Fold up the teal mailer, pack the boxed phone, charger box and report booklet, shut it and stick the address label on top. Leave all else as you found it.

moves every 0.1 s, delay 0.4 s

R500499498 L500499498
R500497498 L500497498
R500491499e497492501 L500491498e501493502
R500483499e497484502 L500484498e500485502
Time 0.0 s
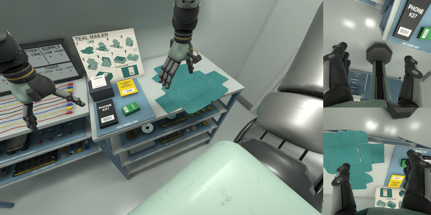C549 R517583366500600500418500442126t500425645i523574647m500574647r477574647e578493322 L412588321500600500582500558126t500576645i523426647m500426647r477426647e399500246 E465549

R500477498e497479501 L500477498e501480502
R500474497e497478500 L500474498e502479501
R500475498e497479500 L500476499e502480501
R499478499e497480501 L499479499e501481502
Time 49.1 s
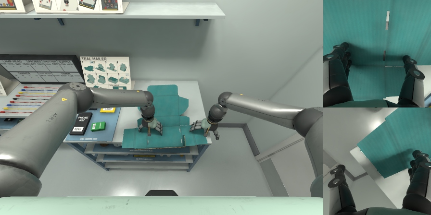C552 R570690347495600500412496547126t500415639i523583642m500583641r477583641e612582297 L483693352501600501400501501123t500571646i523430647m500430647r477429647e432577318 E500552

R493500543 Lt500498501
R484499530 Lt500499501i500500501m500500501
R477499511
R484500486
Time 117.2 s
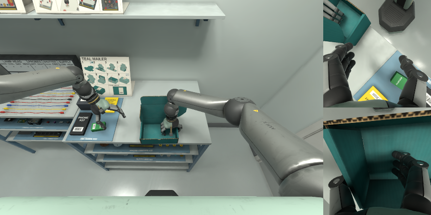C552 R514693352505600499400505498074t500453645i523541647m500544646r477543646e566590314 L431658350538590480419522446107t500563645i523438647m500438647r477438647e384558300 E500552

R486507505i500511500r500506500 L492497497505509505500
R491508503i500512500m500506500r500506500 L495498499503506504500
R492507502e467503489 L496498498503506504500
R489504508503501498500i500511500e464503486 L496498498503506504500
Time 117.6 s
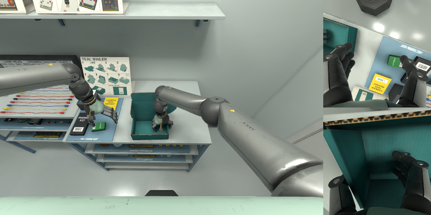C552 R501693359505600499400505498076t500452645i523543647m500546647r477544647e545588314 L421654347515598489403512478109t500564645i523437647m500438647r477437647e380549297 E500552

R486501512504502499500m500503501e459502483 L494498498503506504500
R492505500501502497500i500509500r500500501e462500483 L494497498504506503500
R496509487498500496500i500501500m500496500r500497500e486504491 L494497496504506503500e497494497
R496505489499500497500t500503500m500499500r500499500e509514497 L495497495504506504500
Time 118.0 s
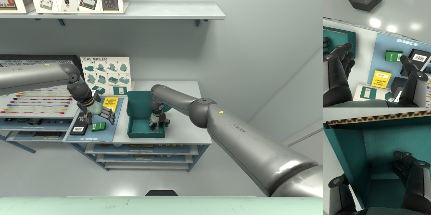C552 R496692362504600500400504498079t500453645i523545647m500549647r477547647e535587311 L418653346508600494401507489109t500565645i523437647m500438647r477437647e378547295 E500552

R501493492499501497500t500514499i500495501m500495500r500494500e520516501 L498497498503504503500
R504477495t500525497i500488500m500489500r500489500e519509503 L500499499
R501459496t500535492i500480499m500483499r500482499
R501452494
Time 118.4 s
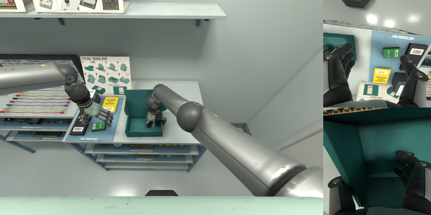C552 R492693364504600500400504499080t500451645i523549646m500549647r477549647e526587307 L416652345502600499400502498109t500565645i523437647m500438647r477437647e377545292 E500552

R499462497501501501500t500526491i500480497m500481497r500481497e508482511
R502478498500502502500t500520492i500481496m500481496r500481496e505471516
R509488496497504501500t500482507i500500501m500498501r500500501e505469515
R512491496496504501500i500506502e505477511
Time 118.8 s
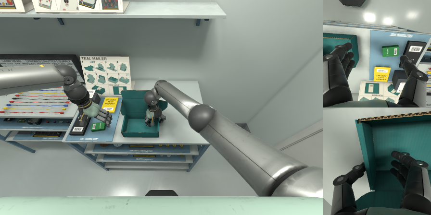C552 R492681361506600500400506500044t500476642i523537646m500538646r477536646e536592307 L415652344500600500400500501109t500565645i523437647m500438647r477437647e376544291 E500552

R510490498496504502500e506484506
R507489497497503502500e505488505
R506489497498503502500e505489505
R512488497496507505500e516491506
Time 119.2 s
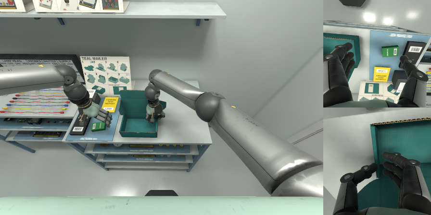C552 R493672361505600499400505504018t500488639i523523645m500524645r477523645e541584314 L415652344500600500400500501109t500565645i523437647m500438647r477437647e376544291 E500552

R523484498492515510500t500499500e533492507
R531483499488520513500e543491505
R535483500487522514500e547489503
R535484499488522514500e548490501
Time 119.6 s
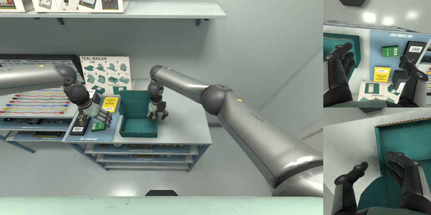C552 R495668360501600495400501509043t500469645i523529646m500530646r477530647e545578316 L415652344500600500400500501109t500565645i523437647m500438647r477437647e376544291 E500552

R534483498488521514500e548491496
R535484496488521514500e549492492
R539485495487522514500e551493486
R545487491487522515500e555498480
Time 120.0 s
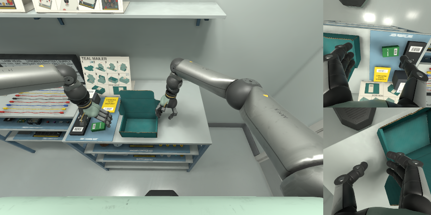C552 R507660360479596482409487539043t500468645i523530646m500530646r477530647e564574318 L415652344500600500400500501109t500565645i523437647m500438647r477437647e376544291 E500552

R552489487488522515500e558506473
R557491484488521514500
R560491483488521514500
R559491482488522514500
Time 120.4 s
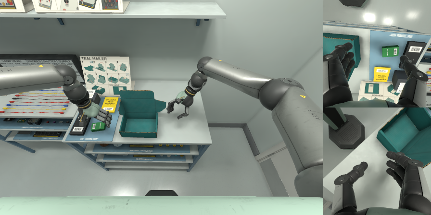C552 R523653359453585476430480569043t500468645i523530646m500530646r477530647e588571315 L414652344500600500400500501109t500565645i523437647m500438647r477437647e376544291 E500552

R557492481488522513500
R557493480488521513500
R554494481488520513500
R544495484490517511500
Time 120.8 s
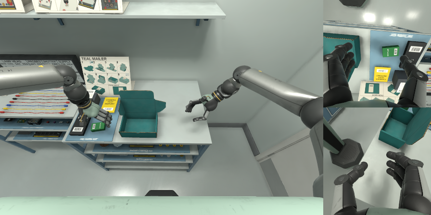C552 R546649353430569482460483590043t500468645i523530646m500530646r477530647e613574299 L414652344500600500400500501109t500565645i523437647m500438647r477437647e375544291 E500552

R531496488493512508500
R516497493497506504500
R506499497499502502500
hold
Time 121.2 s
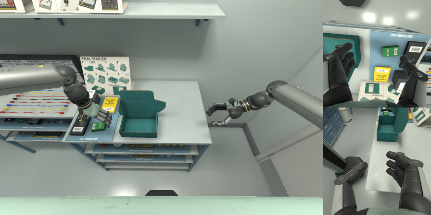C552 R570646346415552496493496600043t500468645i523530646m500530646r477530647e629577280 L414652344500600500400500501109t500565645i523437647m500438647r477437647e375544291 E500552

R498499499500500500500
hold
hold
hold
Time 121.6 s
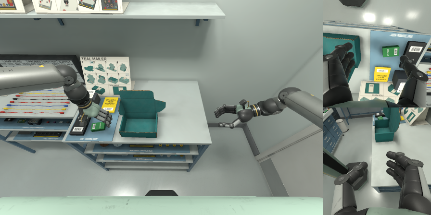C552 R577645344411547501501500600043t500468645i523530646m500530646r477530647e633577273 L414652344500600500400500501109t500565645i523437647m500438647r477437647e375544291 E500552

hold
R499500498 L499499498
R498499498 L498499498
hold
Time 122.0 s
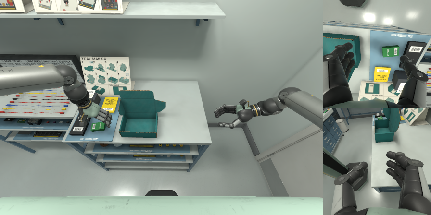C552 R577645344412547501501500600043t500468645i523530646m500530646r477530647e633577273 L414652344500600500400500501109t500565645i523437647m500438647r477437647e375544291 E500552

hold
hold
B501503500
L500499499 B505512500
B511524499
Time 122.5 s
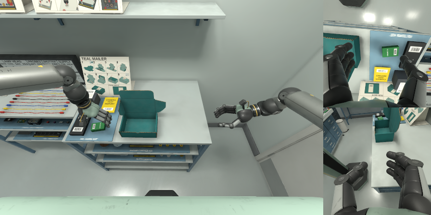C552 R577645344412547501501500600043t500468645i523530646m500530646r477530647e633577273 L414652344500600500400500501109t500565645i523437647m500438647r477437647e375544291 E500552

R495499500 B516536498
B520546498
B523553498
B524556498
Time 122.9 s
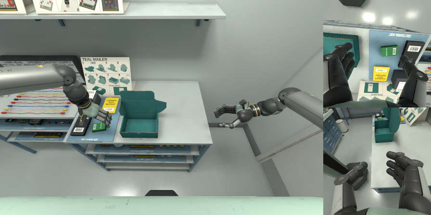C552 R576645344411546501501500600043t500468645i523530646m500530646r477530647e632577273 L413651345500600501400500501109t500565645i523437647m500438647r477437647e374544291 E500552

B523555498
B522551498
B520545498
B516536498
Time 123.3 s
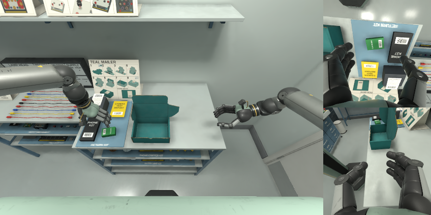C552 R576645344412547501501500600043t500468645i523530646m500530646r477530647e636577272 L413652344500600500400500501109t500565645i523437647m500438647r477437647e378544289 E500552

B510524499
B505512500
hold
hold
